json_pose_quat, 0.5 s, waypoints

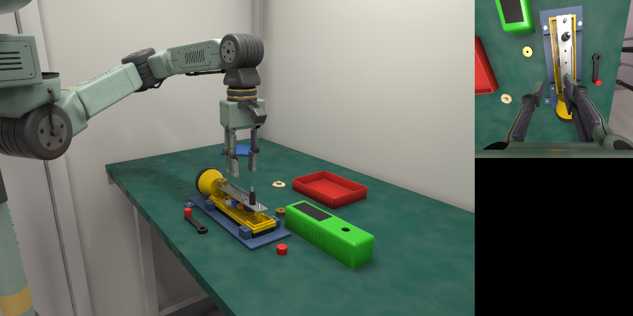R 546 -270 114, 0 0 -100, -91 41 0, 36. Base. Camera -29 -739 376, 73 61 -31, 64 -77 -2
{"arm": {"position": [0.546, -0.270, 0.114], "rotation": [0.001, 0.545, -0.838, -0.001], "gripper": 0.036}, "base": [0.000, 0.000, 0.000]}

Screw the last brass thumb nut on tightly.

{"arm": {"position": [0.581, -0.349, 0.049], "rotation": [-0.002, 0.589, -0.808, 0.000]}, "base": [-0.001, 0.000, 0.000]}
